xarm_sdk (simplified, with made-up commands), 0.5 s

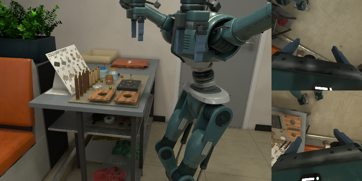R 350 40 420, 0 0 -100, 0 100 0, 110. L 290 420 413, 0 0 -100, 0 100 0, 110. Base. Camera 603 1025 534, -23 -91 -34, -97 24 2
right.set_servo_cartesian([349.8, 40.3, 420.5, 179.9, 0.0, 180.0])
right.set_gripper_position(850)
left.set_servo_cartesian([290.1, 419.8, 412.6, 180.0, 0.0, -180.0])
left.set_gripper_position(850)
base.move(0.0, 0.0, 0.0)

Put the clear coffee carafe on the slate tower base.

right.set_servo_cartesian([350.2, 8.1, 408.4, 179.9, 0.0, 173.5])
right.set_gripper_position(556)
base.move(-0.1, -0.1, 0.0)
